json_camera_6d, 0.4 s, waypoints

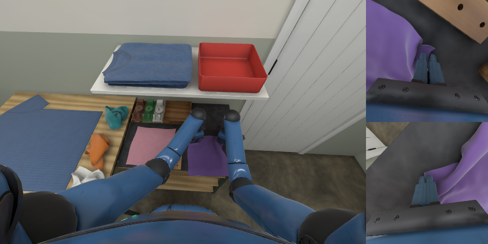R 226 113 875, -2 60 80, -51 68 -53, 3. L 75 104 881, 1 61 80, -28 -76 58, 8. Head 3 54. Camera 794, 0 -58 -81
{"right": {"position": [0.226, 0.113, 0.875], "rotation": [0.860, 0.415, -0.297, -0.510, 0.681, -0.525], "gripper": 0.003}, "left": {"position": [0.075, 0.104, 0.881], "rotation": [-0.961, 0.225, -0.162, -0.277, -0.763, 0.583], "gripper": 0.008}, "head": [0.051, 0.950]}

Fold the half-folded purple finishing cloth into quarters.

{"right": {"position": [0.225, 0.110, 0.872], "rotation": [0.860, 0.415, -0.296, -0.510, 0.683, -0.524], "gripper": 0.002}, "left": {"position": [0.076, 0.101, 0.878], "rotation": [-0.961, 0.225, -0.162, -0.277, -0.764, 0.583], "gripper": 0.003}, "head": [0.053, 0.949]}
